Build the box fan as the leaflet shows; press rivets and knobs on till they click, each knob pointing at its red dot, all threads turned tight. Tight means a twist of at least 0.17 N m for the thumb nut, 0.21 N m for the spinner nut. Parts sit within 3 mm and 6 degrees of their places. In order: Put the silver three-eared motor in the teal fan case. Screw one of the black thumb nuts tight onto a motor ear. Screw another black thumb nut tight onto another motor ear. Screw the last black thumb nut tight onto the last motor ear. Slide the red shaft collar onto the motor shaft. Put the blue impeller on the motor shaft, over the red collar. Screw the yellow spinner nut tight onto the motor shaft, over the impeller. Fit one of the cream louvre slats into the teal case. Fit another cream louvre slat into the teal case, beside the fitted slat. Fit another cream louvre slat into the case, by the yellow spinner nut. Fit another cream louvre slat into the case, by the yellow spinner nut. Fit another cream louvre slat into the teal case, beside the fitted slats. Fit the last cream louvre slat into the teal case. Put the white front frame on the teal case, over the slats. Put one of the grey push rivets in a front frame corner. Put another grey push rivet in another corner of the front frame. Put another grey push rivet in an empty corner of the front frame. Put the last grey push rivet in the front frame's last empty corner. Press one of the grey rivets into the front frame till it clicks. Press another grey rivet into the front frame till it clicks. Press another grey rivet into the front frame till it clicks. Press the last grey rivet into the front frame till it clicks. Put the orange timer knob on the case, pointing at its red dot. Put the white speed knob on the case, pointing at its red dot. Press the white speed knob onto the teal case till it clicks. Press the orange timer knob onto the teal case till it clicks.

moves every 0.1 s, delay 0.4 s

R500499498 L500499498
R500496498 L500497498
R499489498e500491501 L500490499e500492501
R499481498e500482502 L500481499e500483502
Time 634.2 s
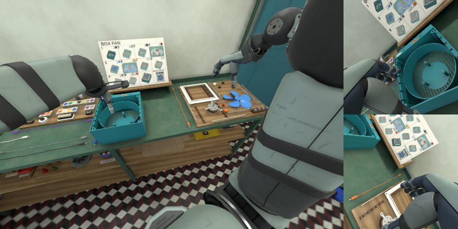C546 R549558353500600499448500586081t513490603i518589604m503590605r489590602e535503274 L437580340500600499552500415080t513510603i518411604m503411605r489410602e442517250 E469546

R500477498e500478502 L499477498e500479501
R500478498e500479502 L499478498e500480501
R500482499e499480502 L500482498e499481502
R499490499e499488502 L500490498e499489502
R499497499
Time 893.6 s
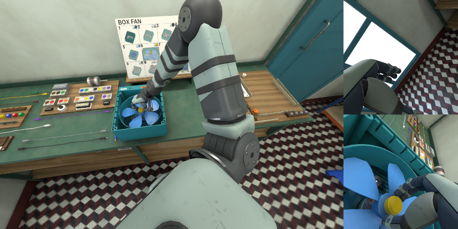C557 R458634345500600500401500511036t513515605i520564606m505564605r492534555e516527327 L377617149500600500600500507080t513510603i518411604m503411605r489410602e408519187 E457557

R502500499500447500500
R502500499500448500500
R502500499500456500500
R502499500500476499500
R502499500
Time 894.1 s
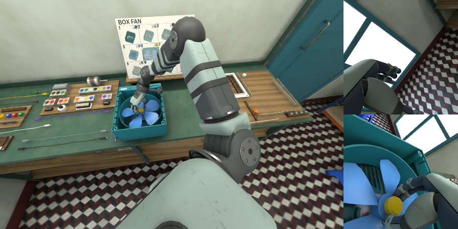C557 R458634345500600500437500422036t513515605i520564606m505564605r492534555e509539333 L377617149500600500600500507080t513510603i518411604m503411605r489410602e408519187 E457557

hold
R502500499
hold
hold
R500500499
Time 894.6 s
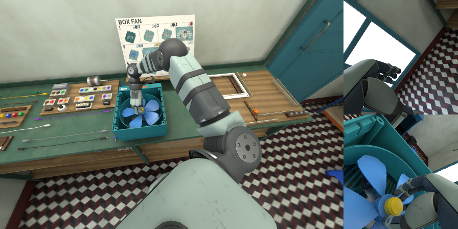C557 R458634345500600500494500400036t513515605i520564606m505564605r492534555e502550333 L378617149500600500600500507080t513510603i518411604m503411605r489410602e408519187 E457557

hold
R501500500
hold
hold
Rt500502500i500497500m500499500
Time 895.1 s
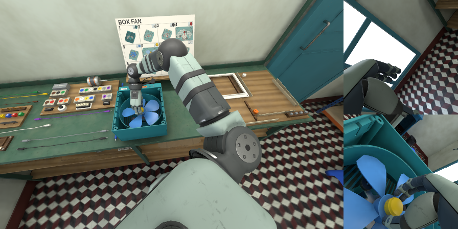C557 R458634345500600500493500400036t513515605i520564606m505564605r492534555e501550333 L377617149500600500600500507080t513510603i518411604m503411605r489410602e408519187 E457557

R501500500500501501500t500505500i500494500m500495500
Rt500506500i500494500
R502500499500502500500t500506500i500495500m500495500
Rt500503499i500497499m500499499
R502500500500506500500t501508498i499495499m500497499r500500499
R501500499500524500500t502514496i499493498m500495498r500500497
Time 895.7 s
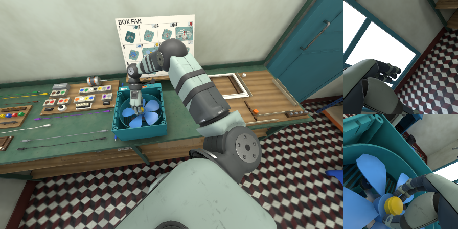C557 R458634345500600500492500400031t513517605i520560606m505561605r492534555e501550333 L377617149500600500600500507080t513510603i518411604m503411605r489410602e408519187 E457557

R501499499500542500500t502516496i499492498m500494498
R501498499500550501500t502516496i499492498m500494498e525471499
R501498499500552501500t502513497i499493498r500500498
R500499499500552500500t502511498i499494499m500496499r500500498
R500499499500552500500t503513497m499495499r500500498
